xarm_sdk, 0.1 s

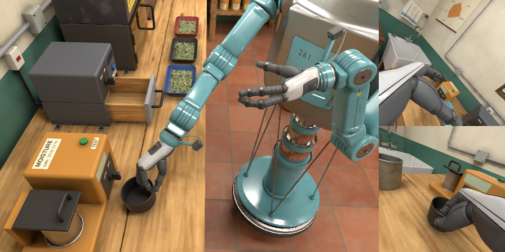R 706 -97 55, 26 31 -91, 92 -35 15, 0, tips 15 41 124, 17 53 125, 5 53 125. L 460 -3 363, 34 -93 -17, -93 -36 8, 96, tips 15 12 123, 21 -106 124, 4 -106 125. Camera 920 283 754, -47 -51 -72, -74 67 0
right.set_servo_cartesian([706.4, -97.0, 54.8, 170.8, -22.4, 72.8])
right.set_gripper_position(0)
right.move_thumb(15.3, 41.2, 123.8)
right.move_index(17.2, 53.3, 124.7)
right.move_middle(5.0, 52.7, 124.6)
left.set_servo_cartesian([460.4, -3.5, 363.1, 153.8, -79.1, -43.3])
left.set_gripper_position(850)
left.move_thumb(15.2, 11.9, 123.1)
left.move_index(21.2, -105.6, 124.3)
left.move_middle(4.0, -106.2, 125.3)

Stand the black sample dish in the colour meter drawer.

right.set_servo_cartesian([707.1, -97.7, 86.8, 170.7, -22.4, 72.8])
right.set_gripper_position(4)
right.move_thumb(18.6, 65.6, 112.3)
right.move_index(19.4, 36.8, 116.9)
right.move_middle(5.1, 45.4, 121.1)
left.set_servo_cartesian([460.3, -3.6, 363.4, 153.9, -79.1, -43.4])
